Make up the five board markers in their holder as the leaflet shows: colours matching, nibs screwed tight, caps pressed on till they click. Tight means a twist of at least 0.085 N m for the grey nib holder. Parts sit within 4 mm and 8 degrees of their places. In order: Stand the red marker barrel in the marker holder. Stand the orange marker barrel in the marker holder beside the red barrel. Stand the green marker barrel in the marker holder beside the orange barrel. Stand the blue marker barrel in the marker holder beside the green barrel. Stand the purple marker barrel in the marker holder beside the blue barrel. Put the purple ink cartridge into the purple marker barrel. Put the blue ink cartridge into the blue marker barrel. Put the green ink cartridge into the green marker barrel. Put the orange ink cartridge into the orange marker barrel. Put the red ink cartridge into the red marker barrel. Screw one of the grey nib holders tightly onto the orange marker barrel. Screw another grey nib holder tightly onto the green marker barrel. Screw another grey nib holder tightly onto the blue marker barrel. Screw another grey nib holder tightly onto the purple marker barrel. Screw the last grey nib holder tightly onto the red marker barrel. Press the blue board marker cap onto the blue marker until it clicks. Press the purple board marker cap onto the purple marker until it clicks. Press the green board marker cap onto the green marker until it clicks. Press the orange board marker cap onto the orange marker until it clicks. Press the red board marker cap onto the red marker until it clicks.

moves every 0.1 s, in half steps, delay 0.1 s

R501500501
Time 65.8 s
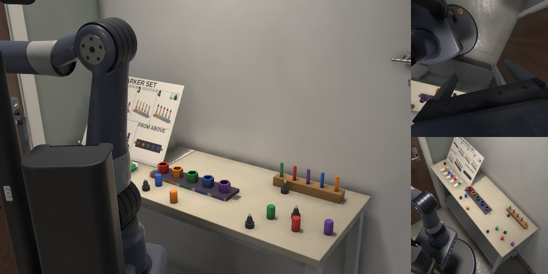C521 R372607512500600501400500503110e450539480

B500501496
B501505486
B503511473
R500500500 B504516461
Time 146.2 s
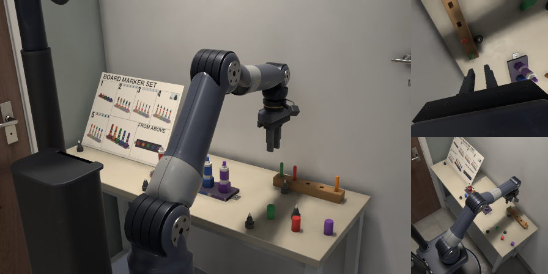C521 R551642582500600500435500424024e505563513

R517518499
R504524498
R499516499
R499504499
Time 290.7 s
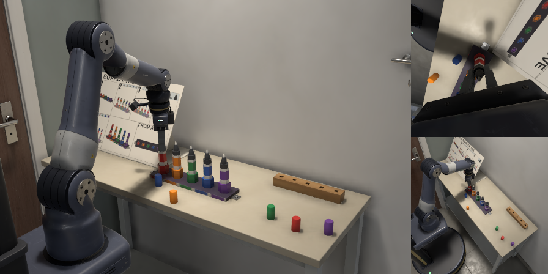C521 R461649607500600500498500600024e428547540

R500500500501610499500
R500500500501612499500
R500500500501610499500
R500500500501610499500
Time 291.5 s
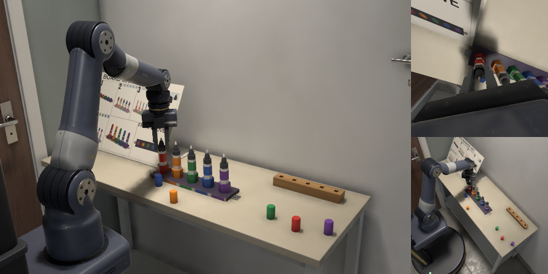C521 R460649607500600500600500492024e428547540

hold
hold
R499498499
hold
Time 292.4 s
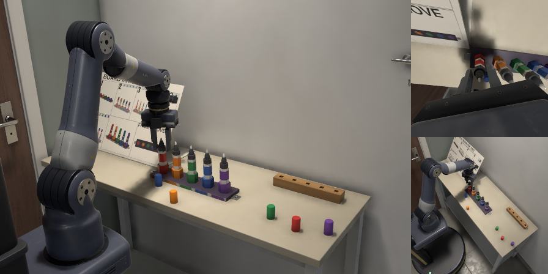C521 R461649607501600500599499487034e428547540

R501498499500392500500
R501498499500390500500
R500498500500390500500
R499498499500390500500
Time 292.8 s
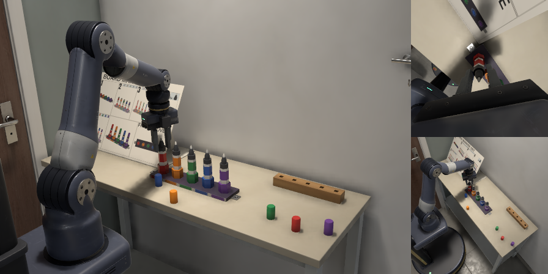C521 R461649607501600501584499555034e428547540

R500500497500390500500
R500500497500390500500
R501498499499390501500
R501498499499392501500
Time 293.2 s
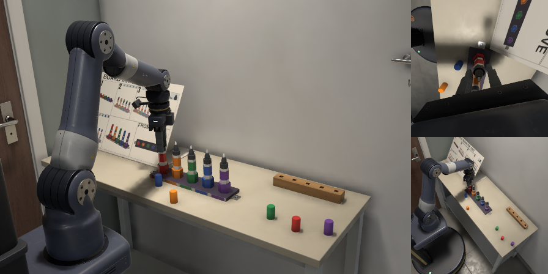C521 R461649607501600501506499600034e428547540

R501500499500392500500
R499500499500392500500
R499498499500390500500
R500498497501392501500
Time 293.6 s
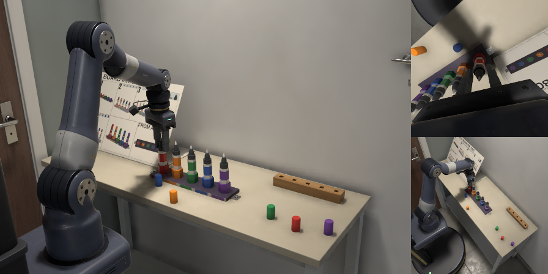C521 R461649607500600500430500571034e428547540

R500498497501390501500
R501498499500390500500
R501498499500392500500
R500500500500392500500
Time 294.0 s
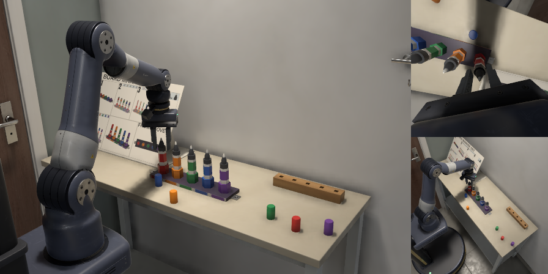C521 R461649607500600500400500497034e428547540

R499500499501390499500
R500498497501392499500
R500498497500398500500
R501498499500436500500
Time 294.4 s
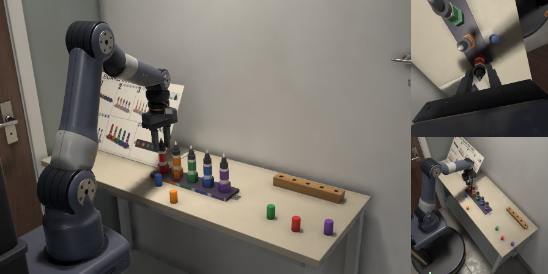C521 R460649607501600501434501425034e428547540

R501500499500478500500
hold
R499500499500500500466
R499498499
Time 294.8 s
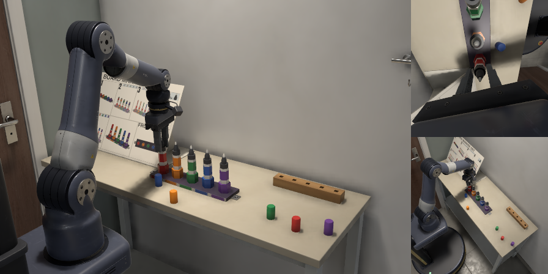C521 R461649607501600500458500409034e428547540

hold
R501498499
R501498499500508500500
R501500499500546500500
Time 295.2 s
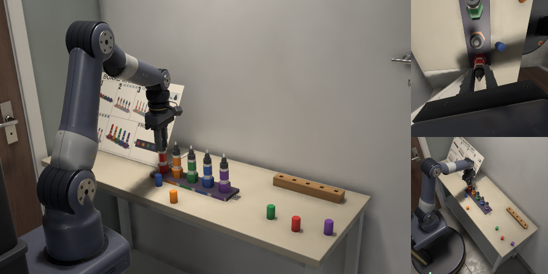C521 R460649607501600500458500409024e428547540

R501500499500586500500
R501500499500604500500
R501500499500608500500
R500500497500608500500
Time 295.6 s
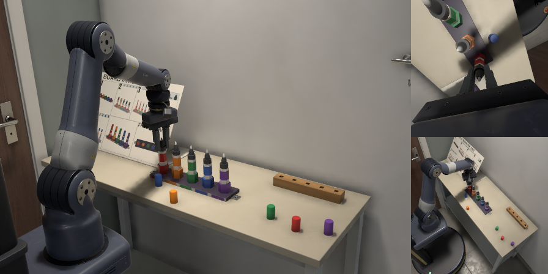C521 R461649607500600500417500444024e428547540

R500500497500610500500
R500498500500610500500
R500498500500608500500
R500500500500610500500
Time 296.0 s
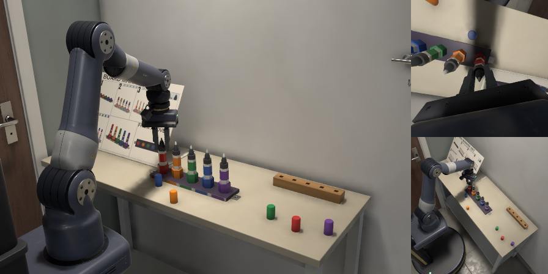C521 R461649607500600500403500522024e428547540

R500500500501608499500
R500500500501608499500
R501500499503608500500
R501500499503610500500
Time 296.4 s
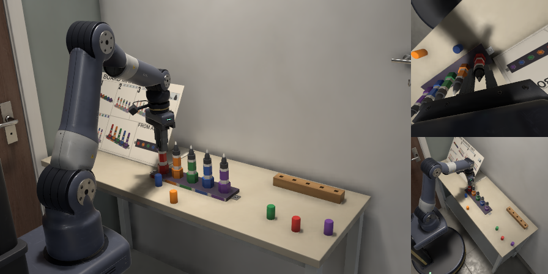C521 R460649607501600500450501587024e428547541

R500500500500608500500
R500500500500610500500
R500500500501608499500
R500500500501608499500
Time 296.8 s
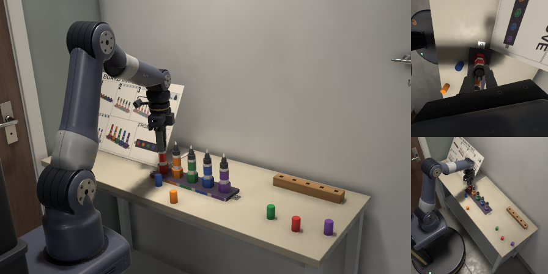C521 R460649607500600499530501595024e428547541

R500500500501602499500
R501500499501566499500
R501500499500526500500
hold
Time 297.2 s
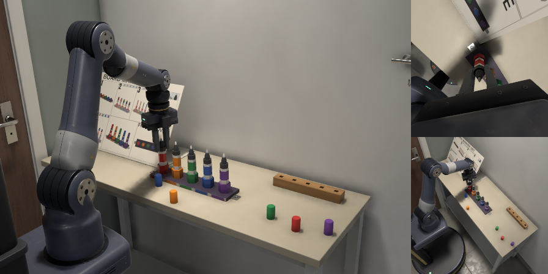C521 R460649607501600500583499556025e428547540

hold
R500498500500530500500
R500498500500558500500
R501500499501542499500
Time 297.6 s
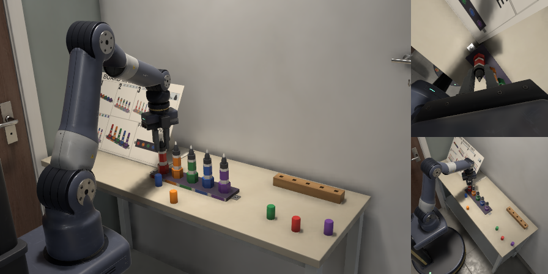C521 R460649607500600500589500546024e428547541

R503500497501516499500
hold
R501500499500502500500
R501500499500500500515
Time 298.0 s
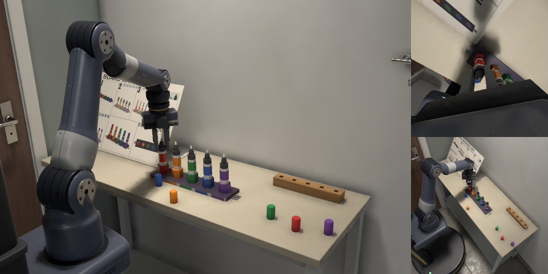C521 R460649607500600500596499529024e428547540

hold
R501500499500502500500
R500498497
hold
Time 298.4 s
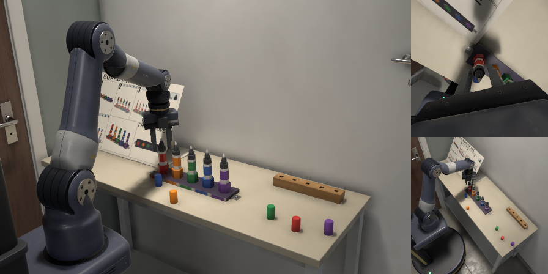C521 R461649607500600500596500529039e428547541

hold
hold
R501484499
R500468497
R498456496500502500500
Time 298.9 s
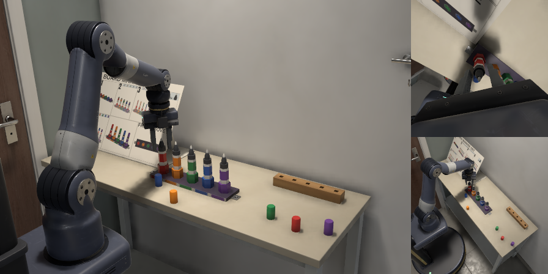C521 R461649607500600500596500529039e428547540

R498452493500504500500
R498464485500512500500
R497484473500520500500
R495506458500532500500
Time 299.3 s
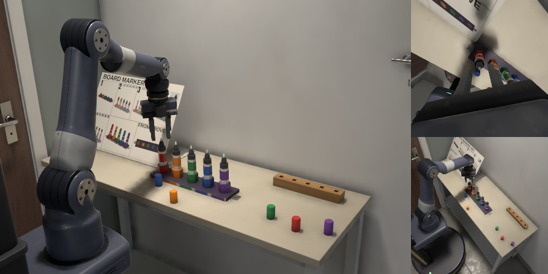C521 R460639605500600500597499524039e426545535

R492522447500544500500
R491536441500548500500
R492546444500544500500
R495558458500532500500
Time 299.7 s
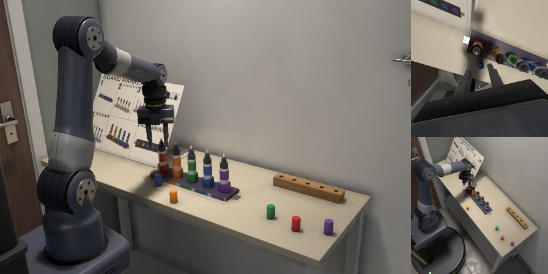C521 R459643595500600500600500495039e424542529

R496564475500522500500
R498554487
R500536494500502500500
R501518499
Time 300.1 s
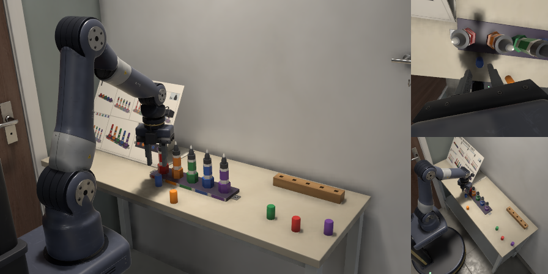C521 R458656589500600500597500477039e425543531

hold
R500500500
hold
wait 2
R500512497
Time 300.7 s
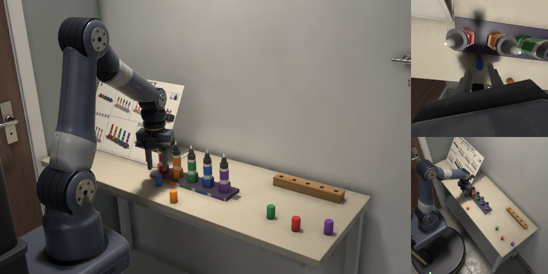C521 R458658589500600500597500477039e426544532

R499526499
R499536499499500501500
R499538499
R501536499
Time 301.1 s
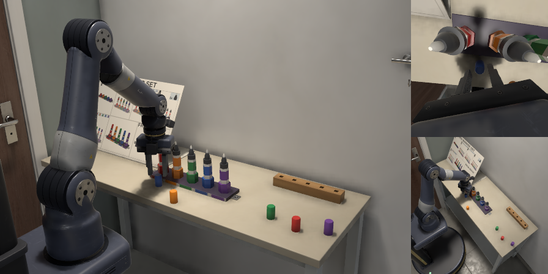C521 R458665588500600500597500477039e428545535

R501528499
R500516497
hold
hold
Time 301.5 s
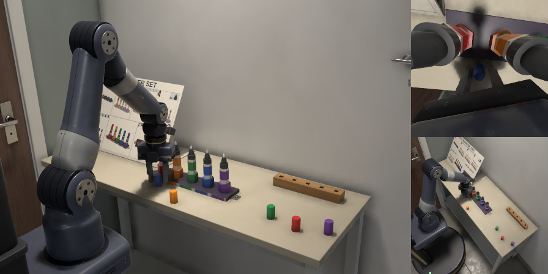C521 R458670588500600500597500477039e430547539

R500498500500500500461
hold
hold
hold
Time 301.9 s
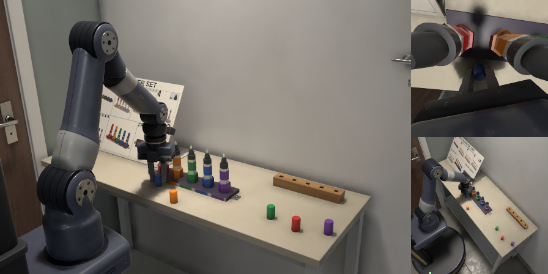C521 R458670588500600500597500477024e430547539

hold
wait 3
R501482499
R501462499
R510434495
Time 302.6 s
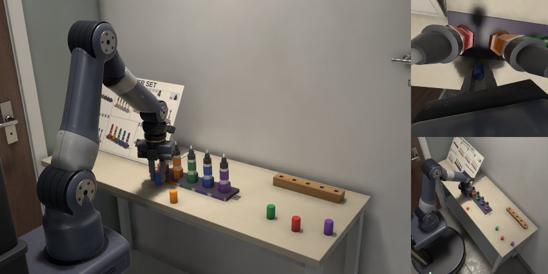C521 R458667588500600500597500477023e430547539

R521414492
R540406488
R557412484
R568418481
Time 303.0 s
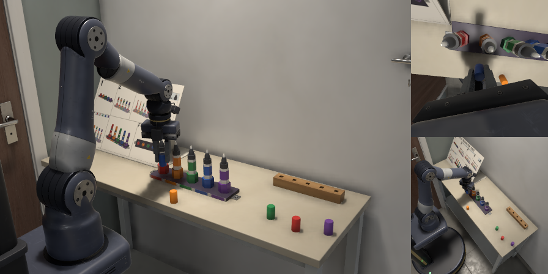C521 R464649587500600500597500477023e426543529

R574422481
R577424481
R574428481
R571432481
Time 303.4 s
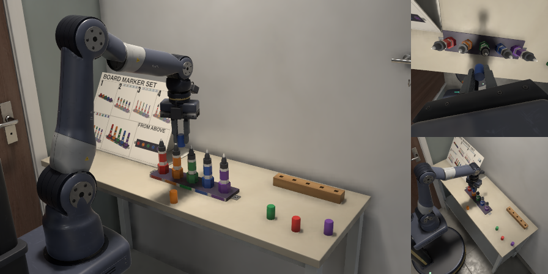C521 R481632583500600500597500477023e427542524

R564444483
R556468486
R543494488
R529522491
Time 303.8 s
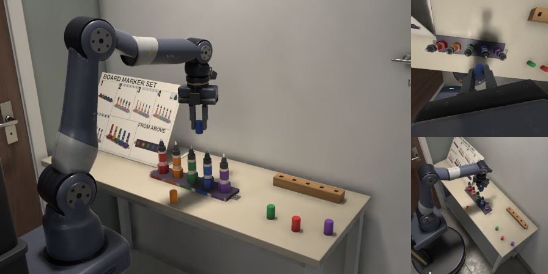C521 R494622580500600500597500477023e432543524

R518542495
R510548498
R504540498
R500522497
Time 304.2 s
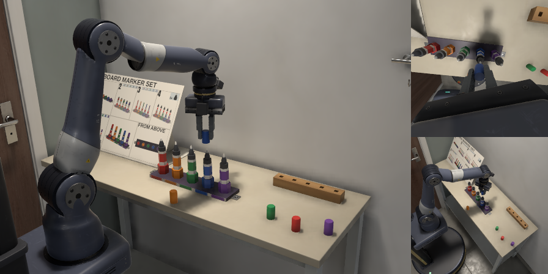C521 R498631579500600499597500477023e436544527

hold
hold
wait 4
R499500501
hold
